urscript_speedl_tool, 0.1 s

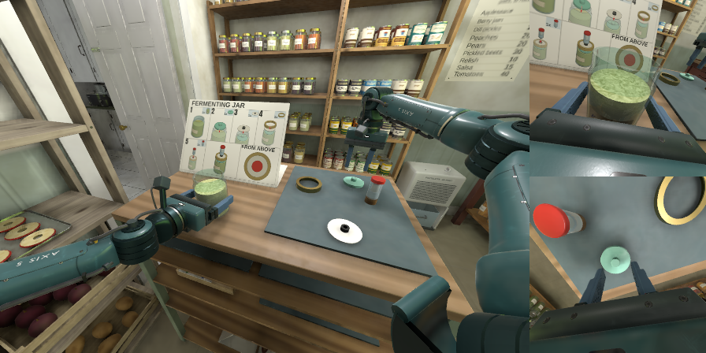R 314 261 545, -2 100 0, -89 -2 45, 46. L -145 289 408, 41 15 90, 91 1 -41, 98. Base. Head -24 29. Camera 344, 0 49 87, 100 0 0

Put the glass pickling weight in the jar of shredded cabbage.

speedl(in_tool([0.000, 0.000, 0.000, 0.00, 0.00, 0.00]), a=5) # right
rq_move(147) # right
speedl(in_tool([-0.007, -0.001, 0.003, 0.00, 0.00, 0.00]), a=5) # left
rq_move(28) # left
set_base([0.000, 0.000, 0.00])
set_head([0.00, 0.00])
